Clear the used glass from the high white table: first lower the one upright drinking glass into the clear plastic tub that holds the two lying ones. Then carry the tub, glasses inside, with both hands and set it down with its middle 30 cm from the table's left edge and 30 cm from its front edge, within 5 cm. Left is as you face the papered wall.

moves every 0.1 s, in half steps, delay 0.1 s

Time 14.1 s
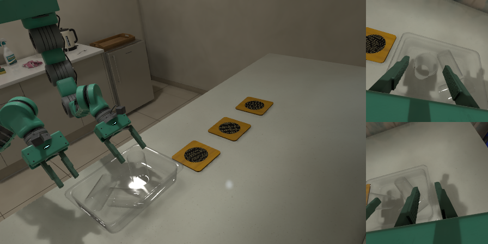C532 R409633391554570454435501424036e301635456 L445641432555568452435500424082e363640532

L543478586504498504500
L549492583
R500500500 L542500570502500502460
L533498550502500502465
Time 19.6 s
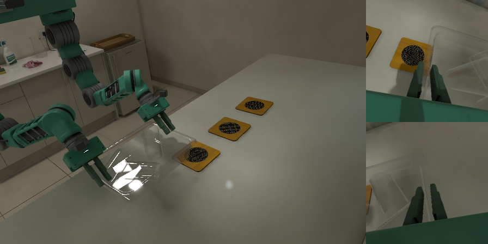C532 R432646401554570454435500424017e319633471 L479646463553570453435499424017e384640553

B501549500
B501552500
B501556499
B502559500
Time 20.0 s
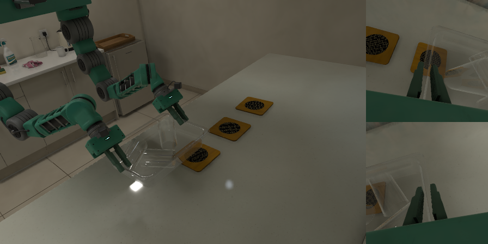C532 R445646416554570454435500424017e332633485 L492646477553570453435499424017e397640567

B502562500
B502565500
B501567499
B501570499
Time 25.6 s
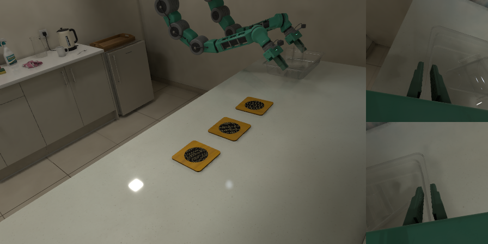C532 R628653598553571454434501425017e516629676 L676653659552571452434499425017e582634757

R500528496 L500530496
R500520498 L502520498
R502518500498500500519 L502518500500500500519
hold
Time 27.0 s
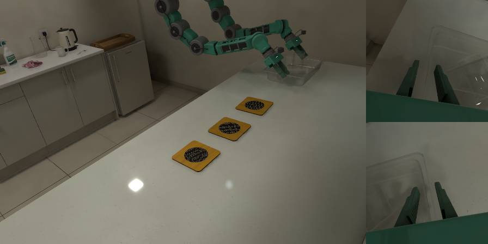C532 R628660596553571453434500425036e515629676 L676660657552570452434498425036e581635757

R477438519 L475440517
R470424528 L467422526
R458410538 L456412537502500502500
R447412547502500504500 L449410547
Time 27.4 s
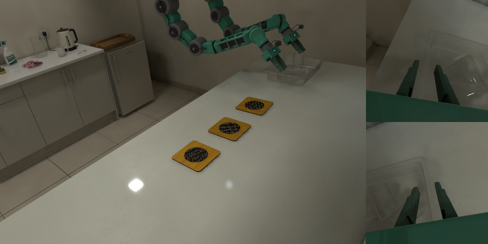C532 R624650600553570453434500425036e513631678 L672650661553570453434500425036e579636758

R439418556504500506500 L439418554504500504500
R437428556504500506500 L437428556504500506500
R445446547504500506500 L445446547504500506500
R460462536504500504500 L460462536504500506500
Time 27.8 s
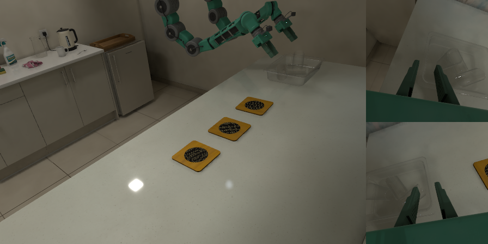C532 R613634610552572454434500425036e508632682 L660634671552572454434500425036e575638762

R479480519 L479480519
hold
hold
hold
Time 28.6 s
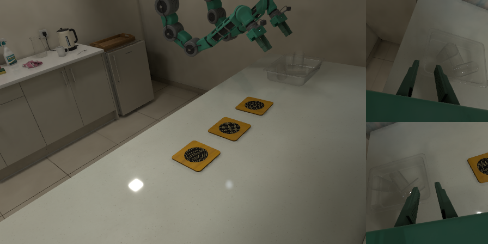C532 R607629615551574456434500425036e506633683 L655629676550574455434499425036e574638762

hold
hold
hold
hold
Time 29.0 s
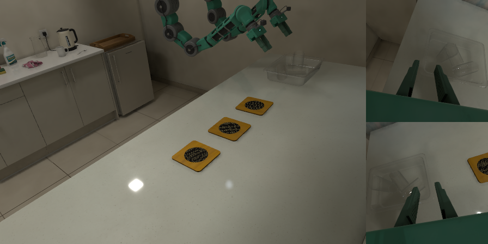C532 R607629615551574456434500425036e506633683 L655629676550574455434499425036e574638762

done
